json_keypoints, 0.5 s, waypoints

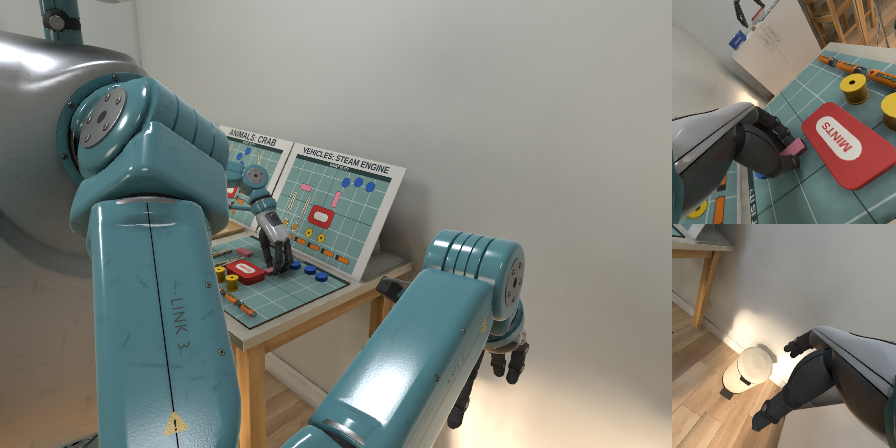R 351 -444 884, 0 0 -100, 100 0 0, 96, tips 15 -12 123, 21 106 124, 4 106 125. L 522 183 761, 0 0 -100, -1 100 0, 16, tips 16 -31 125, 25 -61 125, 5 -61 125. Base. Camera -80 -613 1242, 67 66 -34, 71 -70 4
{"right": {"points": [350.3, -444.2, 1004.5, 292.5, -444.3, 884.3, 408.5, -444.3, 884.6], "thumb": [15.0, -11.9, 123.1], "index": [21.2, 105.6, 124.3], "middle": [4.0, 106.2, 125.3]}, "left": {"points": [522.6, 182.7, 880.9, 522.2, 200.5, 760.9, 522.7, 164.7, 760.9], "thumb": [15.6, -30.7, 124.6], "index": [24.8, -61.5, 125.3], "middle": [4.8, -61.5, 125.0]}, "base": [0.0, 0.0, 0.000]}

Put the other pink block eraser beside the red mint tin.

{"right": {"points": [350.6, -444.3, 1004.2, 292.8, -444.4, 884.1, 408.8, -444.4, 884.3]}, "left": {"points": [522.6, 182.8, 880.4, 522.1, 208.1, 760.5, 522.7, 157.7, 760.4], "thumb": [15.6, -23.7, 124.6], "index": [24.6, -68.7, 125.4], "middle": [5.1, -69.2, 125.1]}, "base": [0.0, 0.2, 0.000]}
